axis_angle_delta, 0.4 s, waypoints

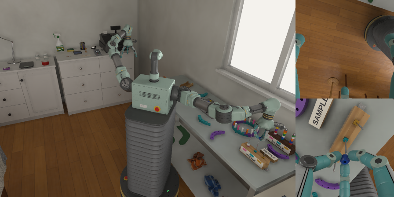R -72 -746 180, 0 0 -100, -71 71 0, 15, tips 0 -15 146, 14 7 146, -14 8 146. L 498 414 398, 0 0 -100, 0 -100 0, 142, tips 0 82 147, 71 -41 147, -71 -41 147. Base. Camera -1323 -428 1044, 82 29 -49, 34 -94 2

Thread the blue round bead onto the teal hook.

right position: -0.2 0.2 -1.5; gripper: 0.0; thumb: 0.0 0.2 -0.1; index: -0.4 -0.2 -0.2; middle: 0.3 -0.2 -0.2
left position: 0.0 0.0 0.0
base: 0.0 0.0 0.0
